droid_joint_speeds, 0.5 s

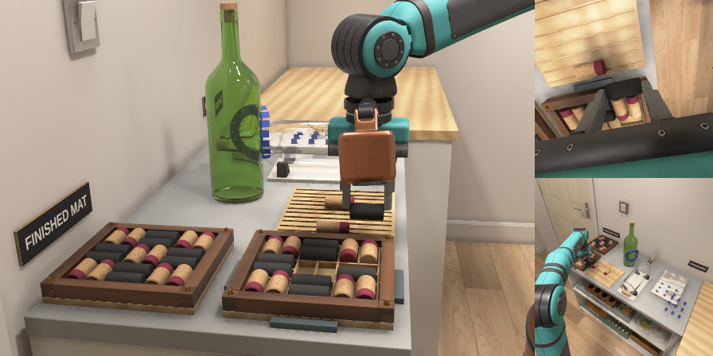R joints -49 15 90 0 75 -53, 548 557 81, 0 -1 -100, -98 -21 0, 49. Camera 338 1398 405, 38 -87 -32, -92 -39 -3

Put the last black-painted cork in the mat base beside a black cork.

[-0.14, 0.18, -0.25, 0.00, 0.06, 0.14, 0.65]
